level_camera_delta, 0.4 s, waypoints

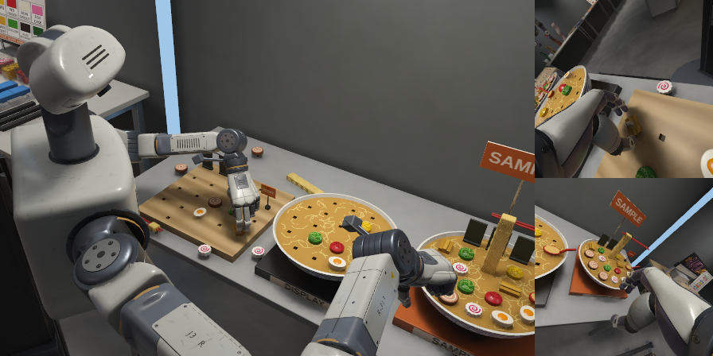R 307 660 611, 18 98 10, 85 -21 49, 51, tips 15 14 124, 24 79 126, 6 80 125, -10 40 66, -22 39 59. L -51 847 1035, 1 100 1, -34 -1 94, 49, tips 15 -15 124, 23 -79 125, 6 -79 125, -10 -40 66, -21 -39 59. Base. Camera 888, 2 56 83, 100 -3 0

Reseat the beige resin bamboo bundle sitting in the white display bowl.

R500500500t500500500i500500499m500500500r500500500l500499499 L500525500500500500501t500500500i500500500m500501500r500500500l500500499 B500500500
